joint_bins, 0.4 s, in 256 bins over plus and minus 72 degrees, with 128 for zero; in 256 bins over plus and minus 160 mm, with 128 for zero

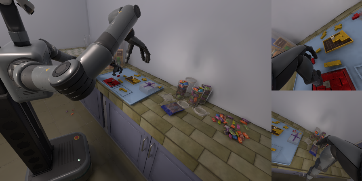R joints 81 78 -44 97 -98 88 -143, 566 -205 1119, 1 0 -100, 100 0 1, 96, tips 17 -11 123, 29 104 124, 6 105 125, -18 105 121. L joints 34 45 -38 109 20 -97 78, 606 232 824, -1 1 -100, -83 -56 0, 25, tips 17 -18 108, 27 -75 109, 6 -44 74, -13 -41 66. Torso joints 545. Base. Camera 258 -792 1345, 41 74 -54, 90 -44 8

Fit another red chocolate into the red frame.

128 128 128 128 128 128 128 255 128 128 128 128 128 128 128 128 128 128 128 128 128 130 132 108 128 140 126 68 128 128 128 128 128 128 128 128 128 128 128 128 128 128 128 128
